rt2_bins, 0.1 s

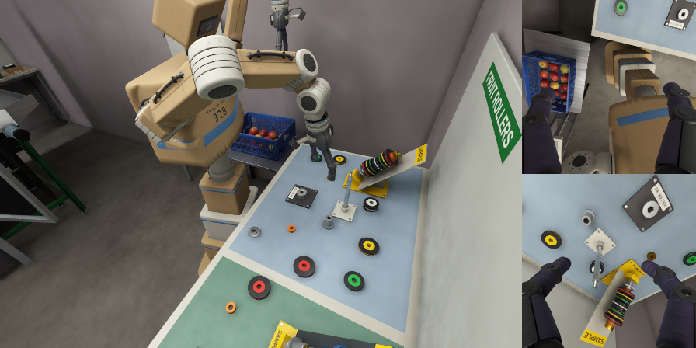R 471 -183 228, 14 9 -99, -51 86 1, 86, tips 0 -55 146, 0 48 147. L 282 201 449, 0 0 -100, 0 -100 0, 126, tips 0 75 146, 0 -74 147. Base. Camera 482 -773 704, -26 72 -65, 96 25 -11

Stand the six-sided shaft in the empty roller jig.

0 139 123 112 130 124 142 116 128 130 128 128 124 128 128 128 128 128 128 128 0 128 128 128 128 128 128 128 128 128
